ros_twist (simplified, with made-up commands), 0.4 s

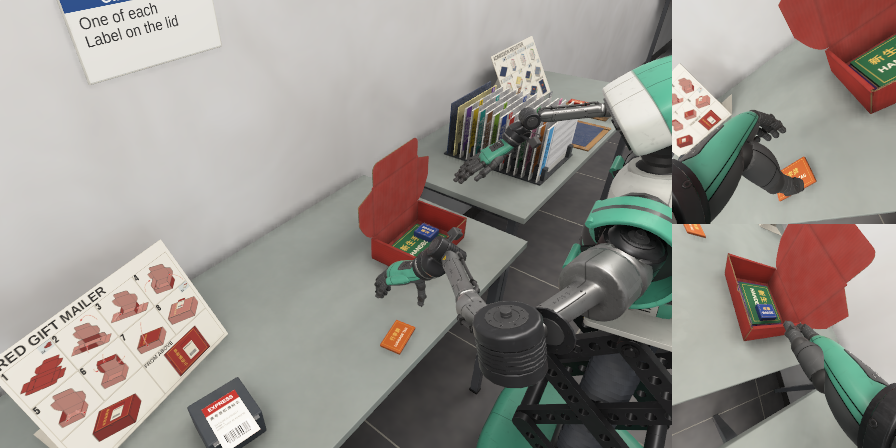R 446 -302 149, -5 -3 -100, 79 62 -6, 30, tips 55 104 74, 27 143 97, 5 154 102, -18 145 98, -40 123 85. L 452 239 103, 1 -4 -100, -100 -5 -1, 77, tips 15 -1 124, 21 -92 125, 4 -93 125, -12 -94 121, -28 -94 107. Base. Camera 62 977 930, 50 -63 -59, -81 -59 -6

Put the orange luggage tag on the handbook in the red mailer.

right_twist: {linear: {x: 0.000, y: 0.000, z: 0.000}, angular: {x: 0.00, y: 0.00, z: 0.00}}
right_gripper: {position: 0.029}
right_thumb: {thumb_x: 0.000, thumb_y: 0.000, thumb_z: 0.000}
right_index: {index_x: 0.000, index_y: 0.000, index_z: 0.000}
right_middle: {middle_x: 0.000, middle_y: 0.000, middle_z: 0.000}
right_ring: {ring_x: 0.000, ring_y: 0.000, ring_z: 0.000}
right_little: {little_x: 0.000, little_y: 0.000, little_z: 0.000}
left_twist: {linear: {x: -0.023, y: 0.079, z: -0.017}, angular: {x: 0.00, y: 0.00, z: 0.02}}
left_gripper: {position: 0.077}
left_thumb: {thumb_x: 0.000, thumb_y: 0.000, thumb_z: 0.000}
left_index: {index_x: 0.000, index_y: 0.000, index_z: 0.000}
left_middle: {middle_x: 0.000, middle_y: 0.000, middle_z: 0.000}
left_ring: {ring_x: 0.000, ring_y: 0.000, ring_z: 0.000}
left_little: {little_x: 0.000, little_y: 0.000, little_z: 0.000}
cmd_vel: {linear: {x: 0.000, y: 0.000}, angular: {z: 0.000}}
